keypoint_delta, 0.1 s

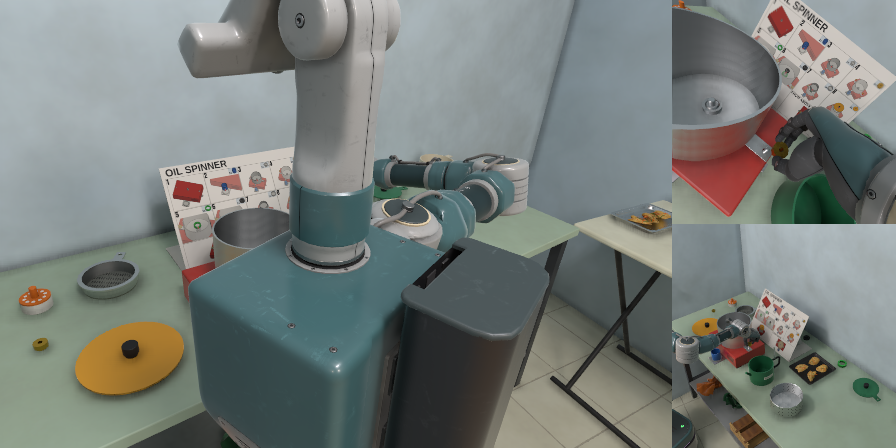R -27 561 1007, -11 99 -13, -75 0 66, 20, tips 15 28 124, 24 62 126, 6 63 125, -10 43 56, -22 42 51. Base. Camera 1488, 3 46 89, 100 -6 0

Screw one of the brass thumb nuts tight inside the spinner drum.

R488511494490500510512500490t502514496i499491497m501495497r500500500l500500500 B500500500
